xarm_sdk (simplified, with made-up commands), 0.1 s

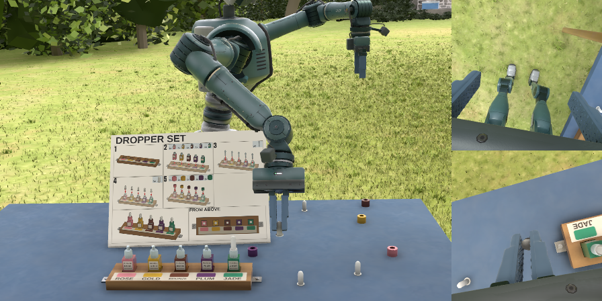R 181 -780 141, -1 -51 -86, -100 3 -1, 10. L 461 62 350, 0 0 -100, 0 -100 0, 110. Base. Camera 187 -1943 612, -9 96 -25, 100 8 -4
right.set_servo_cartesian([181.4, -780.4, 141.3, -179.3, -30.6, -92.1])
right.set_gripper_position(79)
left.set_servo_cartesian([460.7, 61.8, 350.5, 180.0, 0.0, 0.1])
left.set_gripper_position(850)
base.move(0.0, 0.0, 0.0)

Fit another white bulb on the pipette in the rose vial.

right.set_servo_cartesian([128.3, -774.7, 160.3, -179.6, -29.9, -107.5])
right.set_gripper_position(3)
left.set_servo_cartesian([460.7, 61.7, 350.5, 180.0, 0.0, 0.0])
base.move(-0.1, 0.0, 0.0)
